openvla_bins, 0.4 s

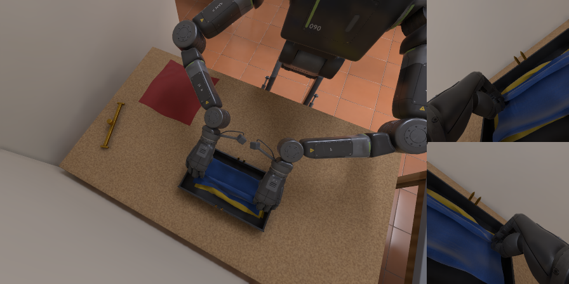R -45 120 731, -14 64 75, -43 64 -63, 0, tips 15 36 125, 21 49 125, 4 47 125, -13 47 122, -27 49 109. L 148 210 689, -14 65 75, 43 -64 64, 0, tips 15 -32 124, 20 -45 124, 4 -44 124, -13 -47 122, -28 -49 110. Base. Camera 759, -3 -36 -93

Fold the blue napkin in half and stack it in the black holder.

127 130 126 128 128 128 21 127 111 132 129 144 131 127 140 129 128 139 128 127 140 129 126 130 126 128 128 128 21 127 138 131 129 113 131 128 116 129 128 117 129 127 118 128 128 128 128
